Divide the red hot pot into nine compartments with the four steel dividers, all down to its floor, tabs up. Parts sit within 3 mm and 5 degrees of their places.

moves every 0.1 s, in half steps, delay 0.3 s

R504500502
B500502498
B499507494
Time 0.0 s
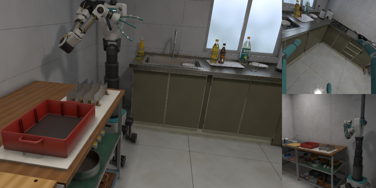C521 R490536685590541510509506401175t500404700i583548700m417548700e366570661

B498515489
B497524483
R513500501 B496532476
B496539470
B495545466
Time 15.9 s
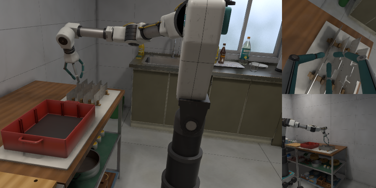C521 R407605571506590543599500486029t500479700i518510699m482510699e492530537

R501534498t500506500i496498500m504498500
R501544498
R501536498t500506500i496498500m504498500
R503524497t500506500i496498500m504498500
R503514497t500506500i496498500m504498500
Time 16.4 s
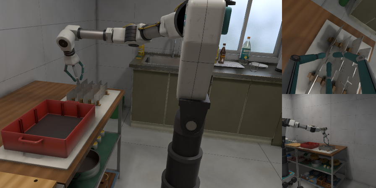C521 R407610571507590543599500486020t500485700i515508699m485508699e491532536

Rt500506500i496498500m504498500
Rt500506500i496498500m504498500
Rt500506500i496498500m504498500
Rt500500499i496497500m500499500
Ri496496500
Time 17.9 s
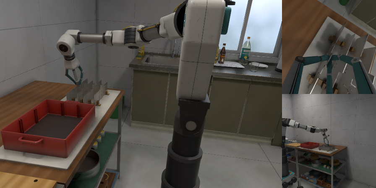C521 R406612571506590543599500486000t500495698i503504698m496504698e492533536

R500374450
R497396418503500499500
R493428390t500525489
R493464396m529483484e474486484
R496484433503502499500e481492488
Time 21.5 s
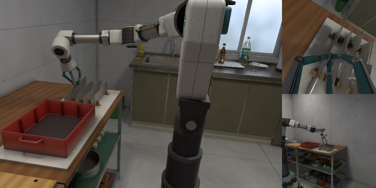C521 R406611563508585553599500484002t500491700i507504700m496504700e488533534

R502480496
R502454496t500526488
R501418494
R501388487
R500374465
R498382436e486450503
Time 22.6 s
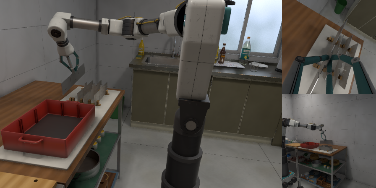C521 R405586554508585553599501484000t500495698i504503699m497504699e487521536

R502496496
R500494489
R498494454e487496490
R496494415500498500500e477486483
R494494379498498499500e461484470
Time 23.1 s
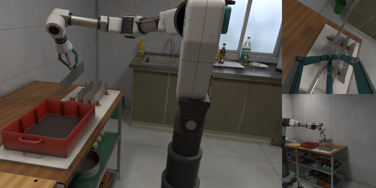C521 R405585553508585552599500484000t500495698i504503699m497503699e487521536

R492492363e457480464
R491492354e446472453
R491494354e443462447
R493494355498500499500e441454441
R493494355e444450438
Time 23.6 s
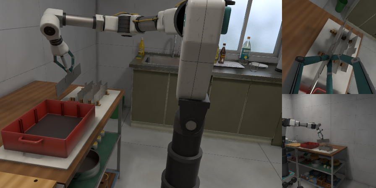C521 R404585533508585552599500485000t500495698i504503699m497504699e479517530

R493492357e442458429
R491492356497502501500e446462424
R491494356e445468415
R493494357497500501500e449476412
R493496357e453474408
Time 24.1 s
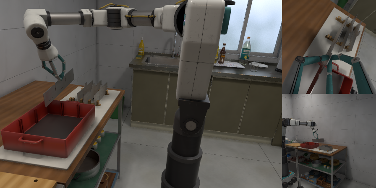C521 R402585503508585551599500485000t500495698i504503699m497503699e466508515

R493500362498500499500e458486405
R493510381e466500413
R496522409e477518433
R499520447e487514459
hold
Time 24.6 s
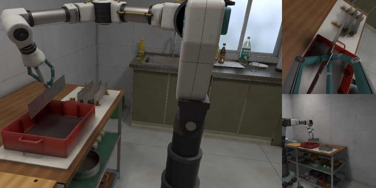C521 R400585473508586550599500485000t500495698i504503699m497504699e456504495

hold
hold
hold
hold
R503506499497498501500
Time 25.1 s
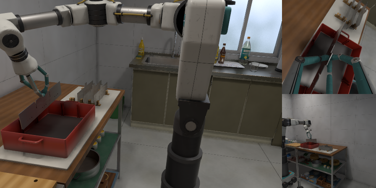C521 R399588464508586550599499484000t500495698i504503699m497503699e455505490

R502518501495498502500
R502526501
R501526498
R501520492497500501500
R501516487496500500500
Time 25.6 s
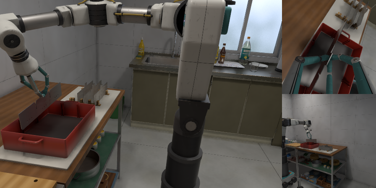C521 R399591464507587548599500485000t500495698i504503699m497504699e455507491

R501512492493500501500
R503512497488500502500
R504516500486500503500
R504522502486500503500
R504528502488498502500
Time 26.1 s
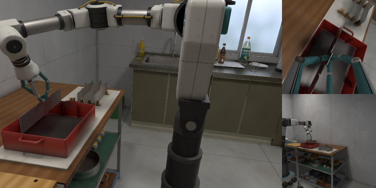C521 R399595464507589546599500485000t500495698i504503699m497503699e456509492

R503532503
R504538502
R503542499
R502544495
R501542494
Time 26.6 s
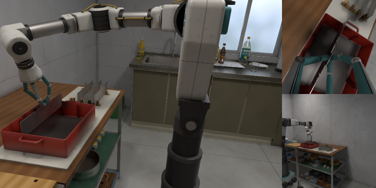C521 R399602465506592538599499486000t500495698i504503698m497503699e457513497

R501538492
R502532495
R502522495
R501514494
hold
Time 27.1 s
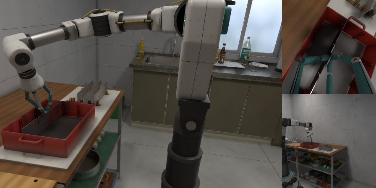C521 R399611465506592538599499486000t500495698i504503699m497503699e457518495

hold
hold
R503496499
hold
hold
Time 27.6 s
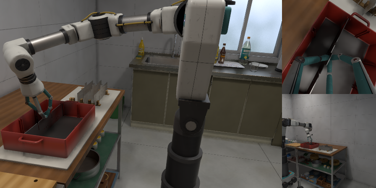C521 R399614465506592538599500486000t500495698i504503698m497503699e457519494

hold
hold
R502498501
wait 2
Rt500513495i484490492m516490492
R503496499t500499500i500500501m500500501
R503494499i501500500m499500500
R503490499t500499500i501500500m499500500
R503474499t500499500i501500499m499500499
R504454502t500498499i502501499m498501499
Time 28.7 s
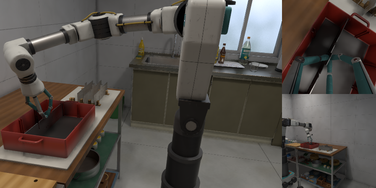C521 R399614465506592538599500486002t500492699i505505700m495505700e457519495

R508428517t500491500i509504500m491505500
R514414537t500487500i512506500m487506500
R525420568t500490501i510505501m490504501
R533438595
R540464613m499500500
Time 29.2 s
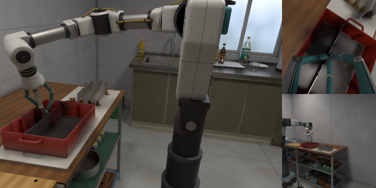C521 R400604468506592538599500486020t500483699i513508699m487509699e459513500

R541482621
R542492623503500499500i500499500
R542494623
R542496623
R542498623
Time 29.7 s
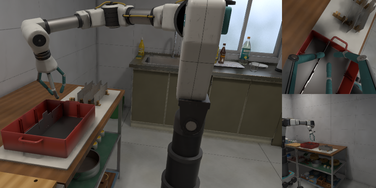C521 R407596491505592538599500486029t500479699i518511699m482510699e470508520

R542498623
R542496623
R543494621
R540494622
R540494622e574492550
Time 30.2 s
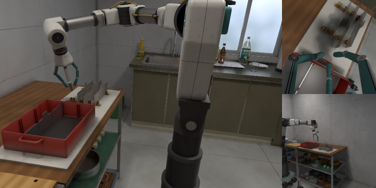C521 R416596519506592539599500486029t500479699i518510699m482510699e485506536

R542496623e572490545
R542496623
R543500621
R540512618
R538528608
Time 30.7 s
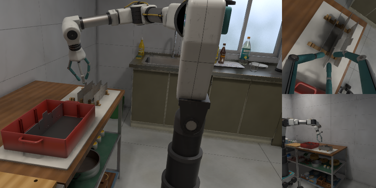C521 R424596546506592539599500486029t500479699i518510699m482510699e501504547

R530544581
R519552552
R510540522
R504520506502500501500
hold
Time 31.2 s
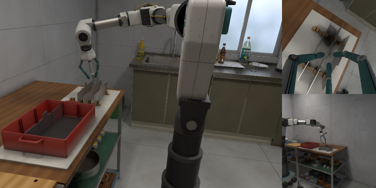C521 R431603567506592539599499486029t500479699i518510699m482510699e511507552

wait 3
R502496496
R501496494
hold
R500496496
hold
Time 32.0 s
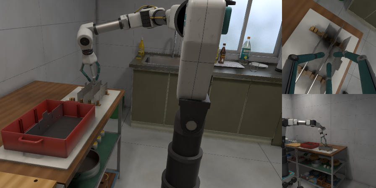C521 R431606568506592539599500486029t500479699i518510699m482510699e511508551

hold
R503514497502500501500t500505500i496498500m504498500
R503532497
R503542497t500505500i496498500m504498500
R502538496t500505500i496498500m504498500
